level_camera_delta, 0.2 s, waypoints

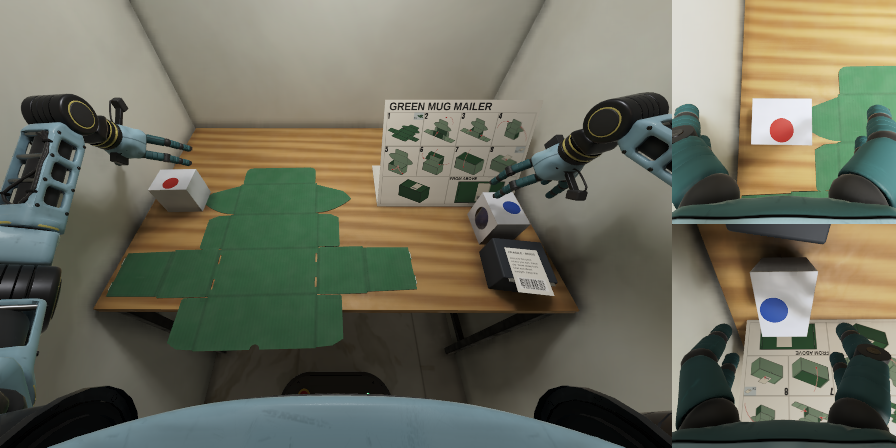R 451 431 416, 0 97 26, -100 0 0, 109, tips 19 -62 131, 19 62 131, -19 62 131, -19 -62 131. L -469 420 516, 0 84 55, 100 0 0, 112, tips 19 87 118, 19 -89 117, -19 -89 117, -19 87 118. Base. Head 0 54. Camera 1385, 0 81 58, 100 0 0

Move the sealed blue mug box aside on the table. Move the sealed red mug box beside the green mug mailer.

R500500500500500500499i500500500m500500500r500500500 L499516500t500502499i500500500m500500500r500502498 B500500500 E501500
